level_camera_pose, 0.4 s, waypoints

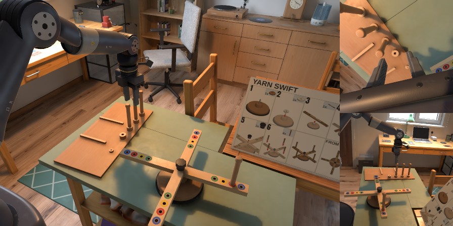R -138 497 801, 2 100 0, 76 -1 -65, 42. Base. Camera 682, 1 57 82, 100 -2 0
R466624450502600500576499435042 B500500500

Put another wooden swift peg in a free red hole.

R458627457500600500576500435042
